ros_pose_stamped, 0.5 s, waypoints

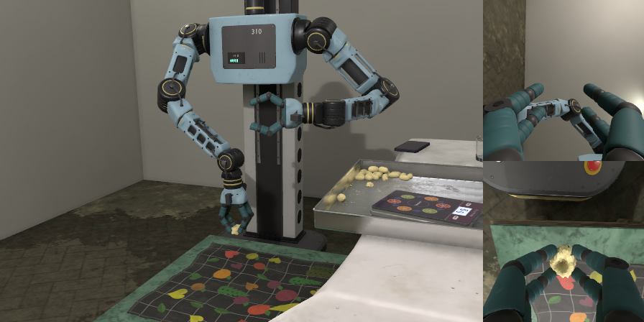R 322 38 57, 0 6 -100, -5 100 6, 17, tips 19 -16 131, 19 17 131, -19 18 131, -19 -18 131. L 391 138 434, 36 -93 0, 0 0 100, 51, tips 19 34 131, 19 -34 131, -19 -34 131, -19 34 131. Camera 1650 680 619, -88 -41 -23, -42 91 -3
right_pose: {position: {x: 0.3215, y: 0.0376, z: 0.0573}, orientation: {x: -0.024, y: 0.999, z: 0.032, w: 0.003}}
right_gripper: {position: 0.0170}
right_thumb: {thumb_x: 0.0186, thumb_y: -0.0157, thumb_z: 0.1308}
right_index: {index_x: 0.0186, index_y: 0.0175, index_z: 0.1306}
right_middle: {middle_x: -0.0186, middle_y: 0.0177, middle_z: 0.1310}
right_ring: {ring_x: -0.0186, ring_y: -0.0178, ring_z: 0.1311}
left_pose: {position: {x: 0.3914, y: 0.1384, z: 0.4340}, orientation: {x: 0.696, y: 0.129, z: 0.128, w: 0.694}}
left_gripper: {position: 0.0510}
left_thumb: {thumb_x: 0.0186, thumb_y: 0.0337, thumb_z: 0.1309}
left_index: {index_x: 0.0186, index_y: -0.0336, index_z: 0.1312}
left_middle: {middle_x: -0.0186, middle_y: -0.0338, middle_z: 0.1308}
left_ring: {ring_x: -0.0186, ring_y: 0.0337, ring_z: 0.1313}

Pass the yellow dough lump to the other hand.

right_pose: {position: {x: 0.3531, y: 0.0204, z: 0.2141}, orientation: {x: -0.032, y: 0.949, z: 0.314, w: -0.013}}
right_gripper: {position: 0.0153}
right_thumb: {thumb_x: 0.0186, thumb_y: -0.0153, thumb_z: 0.1302}
right_index: {index_x: 0.0186, index_y: 0.0166, index_z: 0.1301}
right_middle: {middle_x: -0.0186, middle_y: 0.0172, middle_z: 0.1303}
right_ring: {ring_x: -0.0186, ring_y: -0.0162, ring_z: 0.1303}
left_pose: {position: {x: 0.3913, y: 0.1383, z: 0.4340}, orientation: {x: 0.697, y: 0.129, z: 0.128, w: 0.694}}
left_thumb: {thumb_x: 0.0186, thumb_y: 0.0338, thumb_z: 0.1310}
left_index: {index_x: 0.0186, index_y: -0.0336, index_z: 0.1310}
left_middle: {middle_x: -0.0186, middle_y: -0.0332, middle_z: 0.1307}
left_ring: {ring_x: -0.0186, ring_y: 0.0332, ring_z: 0.1313}
